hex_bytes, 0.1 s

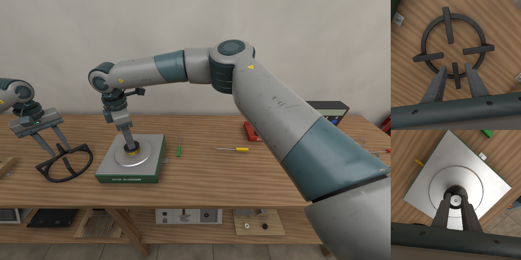R -248 439 435, 0 100 0, 50 0 -86, 23. L -547 484 443, 0 100 0, -71 0 -70, 42. Base. Head -15 40. Camera 544, 0 65 76, 100 0 0

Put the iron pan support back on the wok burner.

800800800800800800FF3800800800800800800ABA800800800800800
